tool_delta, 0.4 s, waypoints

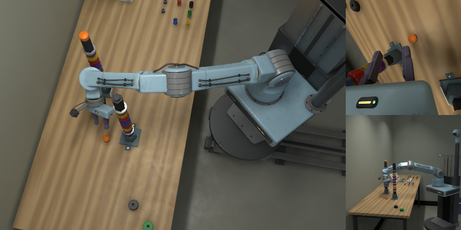R -284 1354 461, 0 81 -59, -83 33 45, 42. Base. Camera 2211, 1 94 34, 100 -1 0

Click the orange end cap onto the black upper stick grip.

R477523567505512448500 B500500500
